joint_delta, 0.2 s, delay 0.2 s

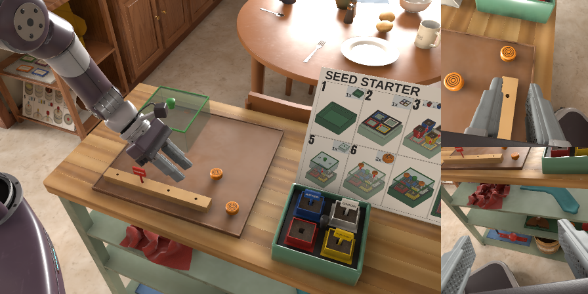R joints 53 48 14 129 65 55 -9, 290 -217 1024, 33 80 -50, 92 -40 -4, 94. L joints 42 9 84 67 -106 -48 -153, 402 282 972, 51 -50 -70, -71 -71 -1, 28. Torso joints 834. Base. Camera 284 -286 1609, 25 66 -71, 92 -39 -4

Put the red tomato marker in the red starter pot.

R500499500500500500500500 L674550461485353443474500 B500500500
